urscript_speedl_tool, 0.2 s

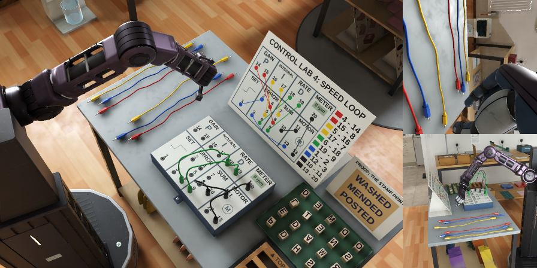R 27 1042 908, 52 72 46, -75 13 65, 12, tips 12 22 105, 13 57 105, 6 36 63, -8 34 55, -18 33 50. Base. Camera 1170, 1 85 53, 100 -1 0

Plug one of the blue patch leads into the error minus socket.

speedl(in_tool([-0.047, 0.072, 0.217, 0.11, -0.25, 0.44]), a=5)
rq_move(216)
set_thumb([0.000, 0.000, 0.000])
set_index([0.000, 0.000, 0.000])
set_middle([0.000, 0.000, 0.000])
set_ring([0.000, 0.000, 0.000])
set_little([0.000, 0.000, 0.000])
set_base([0.000, 0.000, 0.00])
